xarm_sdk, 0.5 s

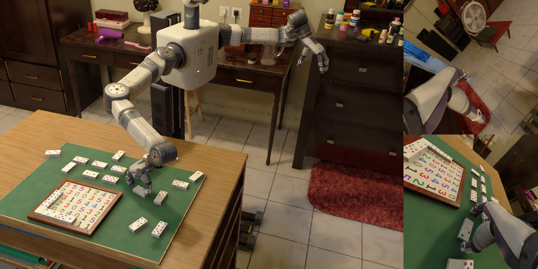R 328 -657 863, -2 1 -100, -100 -2 2, 73, tips 15 3 124, 23 90 126, 7 91 126, -10 40 66, -21 39 59. L 569 214 1110, 0 0 -100, -100 0 0, 96, tips 15 12 123, 21 -106 124, 4 -106 125, -13 -107 122, -28 -104 102. Base. Camera 1151 -1399 1814, -50 67 -55, 80 60 2
right.set_servo_cartesian([327.6, -656.7, 862.6, 178.6, 0.4, -88.6])
right.set_gripper_position(647)
right.move_thumb(15.1, 2.6, 124.1)
right.move_index(23.4, 90.4, 125.6)
right.move_middle(6.5, 90.8, 125.6)
right.move_ring(-9.9, 39.8, 65.8)
right.move_little(-21.4, 38.5, 59.1)
left.set_servo_cartesian([569.2, 214.1, 1110.0, 180.0, 0.0, -90.0])
left.set_gripper_position(850)
left.move_thumb(15.0, 12.0, 123.1)
left.move_index(21.1, -105.6, 124.2)
left.move_middle(4.0, -106.2, 125.3)
left.move_ring(-12.6, -106.9, 121.5)
left.move_little(-28.2, -104.4, 102.2)
base.move(0.0, 0.0, 0.0)

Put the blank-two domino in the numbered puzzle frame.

right.set_servo_cartesian([327.3, -656.2, 848.5, 178.7, 0.2, -88.9])
right.move_thumb(15.2, 2.7, 124.1)
right.move_index(23.4, 90.6, 125.6)
right.move_ring(-10.0, 40.2, 66.0)
right.move_little(-21.2, 38.6, 59.2)
left.set_servo_cartesian([569.3, 214.1, 1110.0, 180.0, 0.0, -90.0])
